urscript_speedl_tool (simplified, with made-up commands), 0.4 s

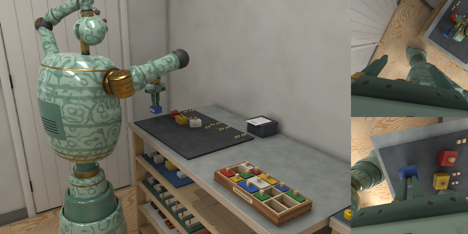R -118 550 1724, 1 100 0, 82 -1 57, 14. L -459 195 1775, 6 100 7, 78 0 -63, 110. Base. Camera 680, 0 34 94, 100 1 0

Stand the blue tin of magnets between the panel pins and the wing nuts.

right: speedl(in_tool([-0.084, 0.047, -0.022, 0.00, 0.00, 0.02]), a=5)
right: rq_move(254)
left: speedl(in_tool([0.000, 0.000, 0.000, 0.00, 0.00, 0.00]), a=5)
left: rq_move(0)
set_base([0.000, 0.000, 0.000])
